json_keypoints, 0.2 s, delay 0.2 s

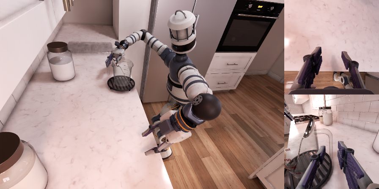R 502 -75 113, 50 83 -24, 85 -53 -5, 32. L 426 553 135, 45 -23 -86, 11 -94 31, 52. Camera 574 834 572, -26 -75 -61, -96 25 11
{"right": {"points": [441.7, -174.6, 141.6, 479.7, -61.1, 114.4, 523.7, -88.4, 111.6]}, "left": {"points": [371.7, 581.3, 238.6, 430.3, 519.5, 146.7, 422.1, 587.4, 124.1]}}

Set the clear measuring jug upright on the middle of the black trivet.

{"right": {"points": [411.9, -224.7, 165.8, 444.3, -107.8, 138.7, 499.3, -141.8, 135.2]}, "left": {"points": [371.6, 581.0, 238.7, 430.3, 519.4, 146.7, 422.1, 587.3, 124.2]}}
